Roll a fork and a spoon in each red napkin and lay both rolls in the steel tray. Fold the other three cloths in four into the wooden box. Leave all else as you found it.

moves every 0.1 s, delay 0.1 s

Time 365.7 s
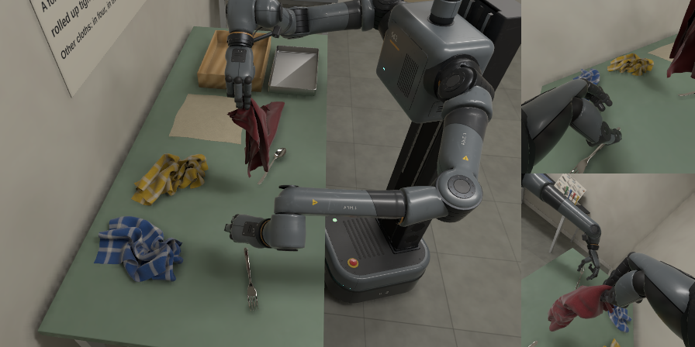C547 R489651452499599483491483402000t516536625i524549624m506547624r486543556e527647555 L495711396510591541597501474050t517487624i527420625m506420624r487460567e600656382

L498498515505498498500
L497497524508497498500t500495500i499506500m500505500
L496497531511496498500t500500499i500501500m500501500
L495497534512495498500t500496499i500503499m500502499r500500499
L495496535512495498500t499499500i500502500m500502500r500501500
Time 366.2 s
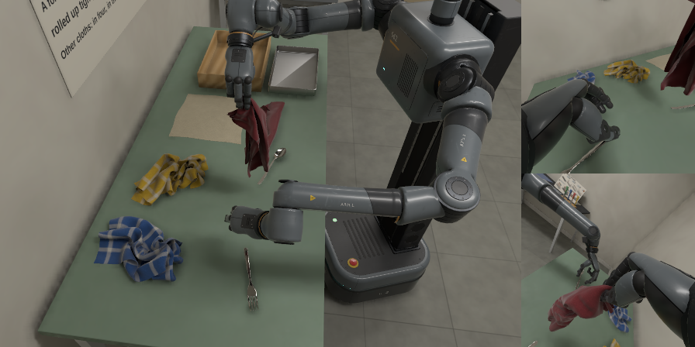C547 R489651452499599483491483402000t516536625i524549624m506547624r486543556e527647555 L493709408511584554598500480038t517480623i526426625m506425624r487460567e599659383

L495496535512495498500t500499500i500503500m500501500r500501500
L496497533511496498500t500495500i500504500m500503500r500500498e499504502
L497499531510496498500t500501500i500500499m500501500r500499500
L498499527508497499500t500501500i500499500
L500502524506498499500
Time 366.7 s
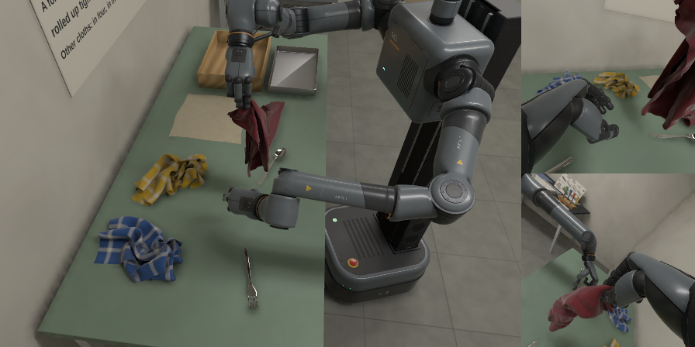C547 R489651452499599483491483402000t516536625i524549624m506547624r486543556e527647555 L490707425509572569599500487031t517476623i526430624m506428624r487460565e599662384

L500502521504498500500r500500501
L501503520503498500500
L501503519503499500500
L501502516503499500500
L501502511503499500500
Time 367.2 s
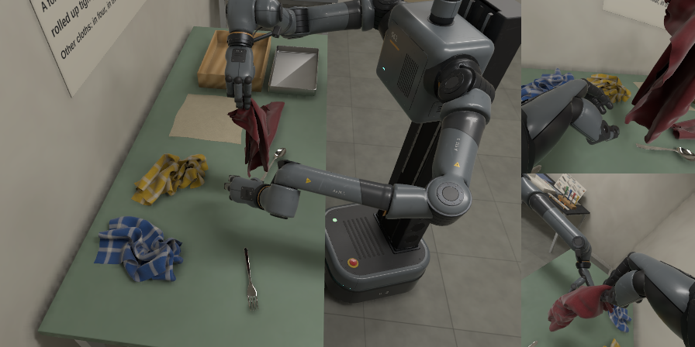C547 R489651452499599483491483402000t516536625i524549624m506547624r486543556e527647555 L490708437507566575600500491034t517478623i526428625m506428624r487459567e599665385

L501501506
R500500500
hold
hold
L500500503
L501501507
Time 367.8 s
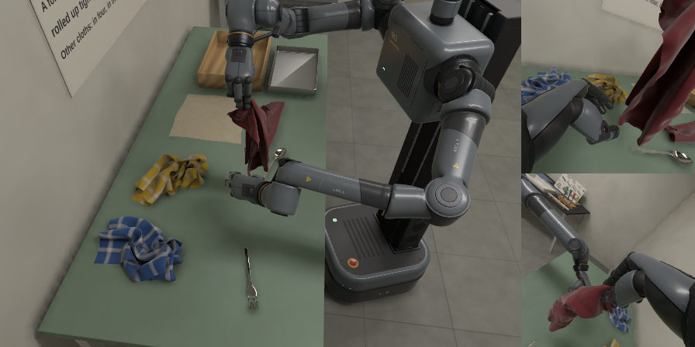C547 R489651452499599483491483402000t516536625i524549624m506547624r486543556e527647555 L491709440506564576600500492034t517478623i526428625m506428624r487459567e599666385

L501502511
L501503514
L501503516
L502504516
L502503513
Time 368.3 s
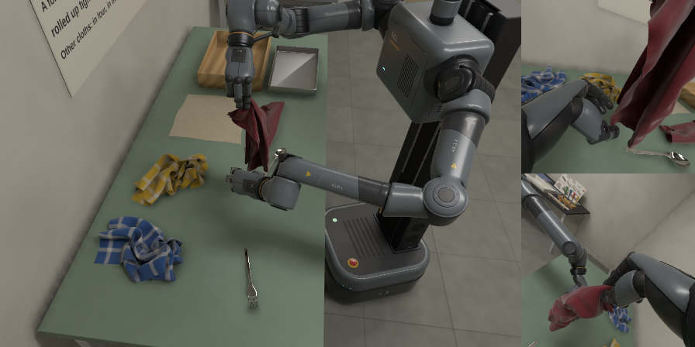C547 R489651452499599483491483402000t516536625i524549624m506547624r486543556e527647555 L491710447506564576600500492034t517478623i526428625m506428624r487459567e598667386

L501502509
hold
hold
hold
Lt500499500i500502500m500501500
Lt500496500i500505500m500504500
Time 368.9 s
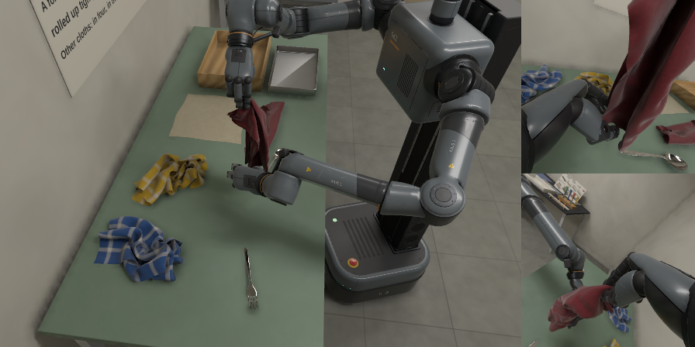C547 R489651452499599483491483402000t516536625i524549624m506547624r486543556e527647555 L491711450506564576600500492033t517478623i526429625m506428624r487459567e598667386

Li500505500
Lt500496500i500505500m500504500
Lt500497500i500505500m500504500
Lt500497500i500505500m500504500
Lt500497500i499505500m500504500
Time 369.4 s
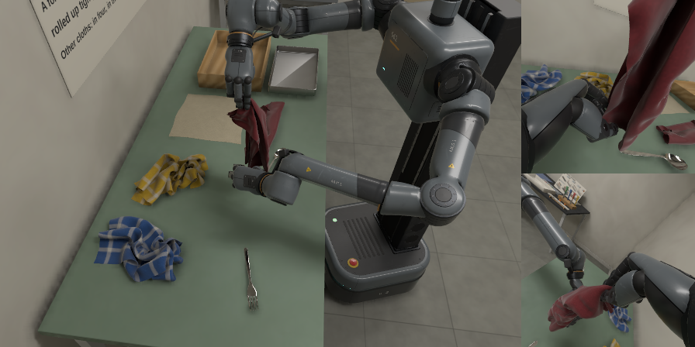C547 R489651452499599483491483402000t516536625i524549624m506547624r486543556e527647555 L491711450506564576600500492020t517473623i525437625m506435624r487459567e598667386

Lt500496500i499506500m500504500
Lt500496500i499506500m500504500
Lt500496500i499506499m500504500
Lt500496500i499506499m500504500
Lt500496500i500505500m500504500
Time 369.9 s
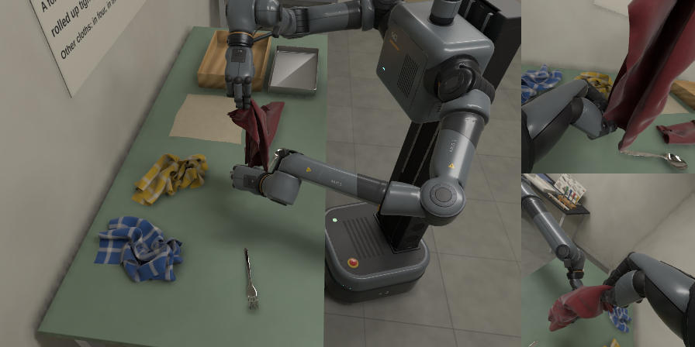C547 R489651452499599483491483402000t516536625i524549624m506547624r486543556e527647555 L491711450506564576600500492007t517467623i524446624m506441624r487459567e598667386

Lt500496500m500504500
Lt500496500m500505500
Lt500496500i500504499m500505500
Lt500495500m500505500
Lt500495500m500505500
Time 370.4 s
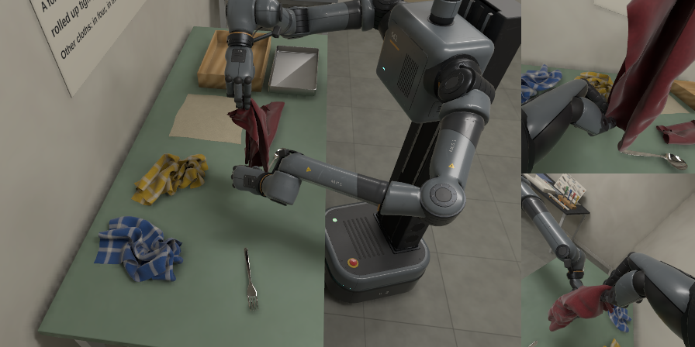C547 R489651452499599483491483402000t516536625i524549624m506547624r486543556e527647555 L491711450506564576600500492000t517463624i524449625m506447625r487459567e598667386

Lt500493500m500505500
Lt501490497i500506498m500504498r500500499
Lt502479492i499512495m500510494r500500497
Lt504470487i499518493m500514492
Lt504470487r500500497
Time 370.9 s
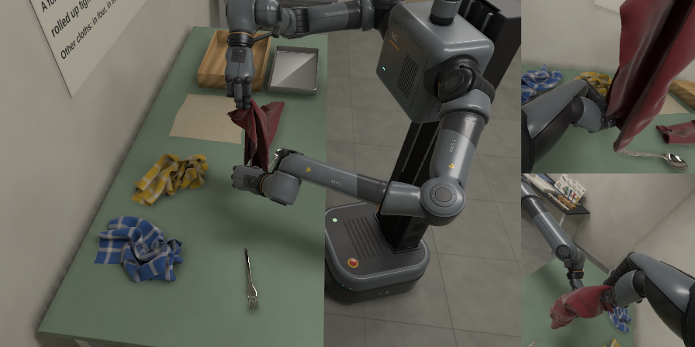C547 R489651452499599483491483402000t516536625i524549624m506547624r486543556e527647555 L491711450506564576600500492000t516461624i524448625m506450625r487459565e598667386

Lr500500497
Lr500500497
Lm500513492r500500497
Lr500500497
hold
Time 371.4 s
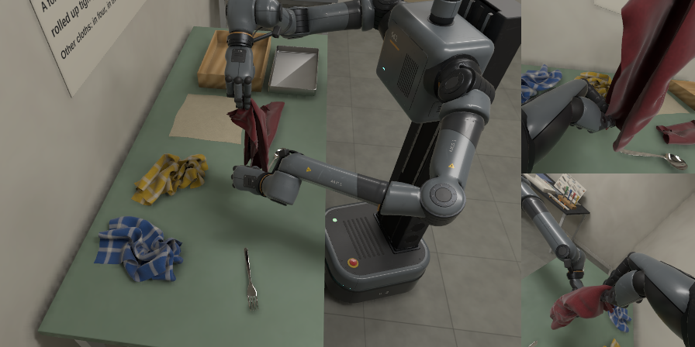C547 R489651452499599483491483402000t516536625i524549624m506547624r486543556e527647555 L491711450506564576600500492000t516461624i524449625m506451625r487459560e598667386

Lr500499497
R501500501500501500500 L500498497499500500500
R501500502500504500500 L500495491498500500500e501491496
R501501503500507500500 L501490484497500500500r500499499
R502502504500510500500 L501486477496500500500
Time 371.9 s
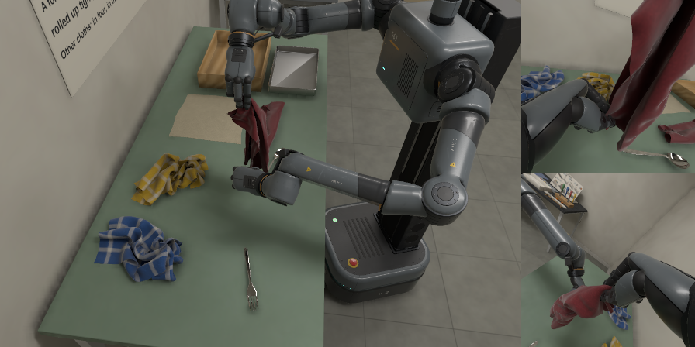C547 R489651453498599483486483403000t516536625i524549624m506547624r486543556e527648557 L491709446506566575600500492000t516461624i524449625m506451625r487458557e599664385

R503503505500512500500e501502512 L500484473495500500500
R503502505500512500500 L500484472495500501500
R502502505500512500500 L501484472495500501500
R502502505500512500500 L501484472495500500500
R502503504500512500500 L500484473495500500500
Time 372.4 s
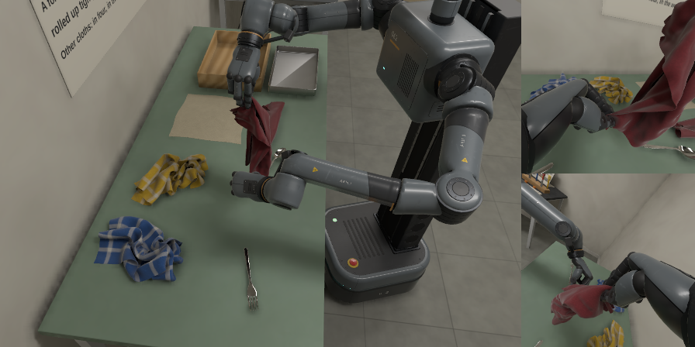C547 R490652456494598484464483408000t516537625i524549624m506546624r486543556e527649562 L492701431505573568600500492000t515461624i524449625m506451625r486458556e602657381

R502503504500513500500 L500484474495501500500
R503503504500513500500t505534485 L501481476495500501500
R503505504500514500500 L501476480494500502500
R504506504501514500500 L502472485493500503500
R505507504501514499500 L502470488493500503500
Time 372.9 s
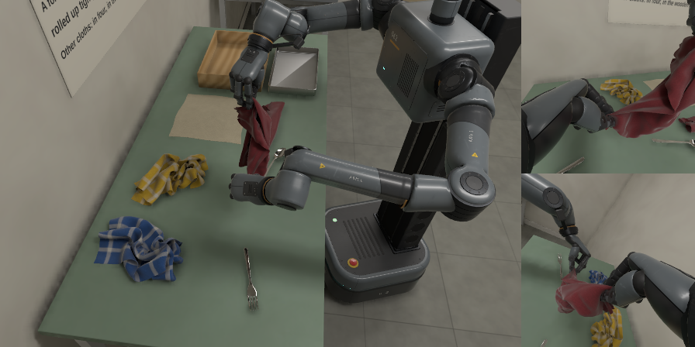C547 R492655458490599486442483420000t516537625i524549625m506546624r486543556e528651564 L492689418503580560600502492000t515461624i524449625m506451625r486458556e604650379

R505507503501515499500 L502470489493500503500
R504507502501515500500 L502470489493500503500e506480496
R504507502501515500500 L502469489492500503500
R505507503501515499500 L502470488492499503500
R504508503501515499500i499485493 L502470490493499503500
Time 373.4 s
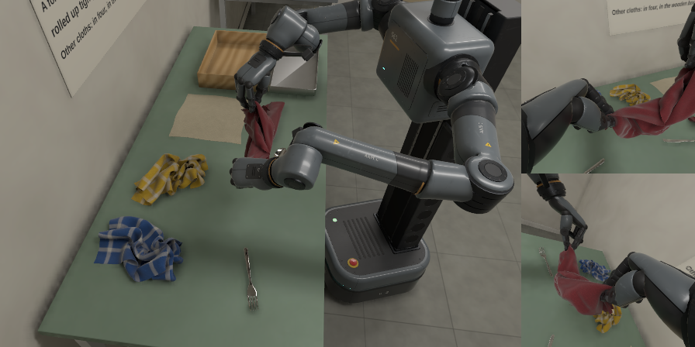C547 R494659460488599490422485440000t516537625i524550625m506546624r486543556e528652562 L493673412498588548599507492000t515461624i524449625m506451625r486458556e607641377

R504510502500514499500 L502470492494500503500
R504512500497514498500 L502471494493500503500
R503515498494515496500e502509496 L501471497494499503500
R502517497493515495500 L501471500494499503500
R502519497492514495500 L501471501494499504500
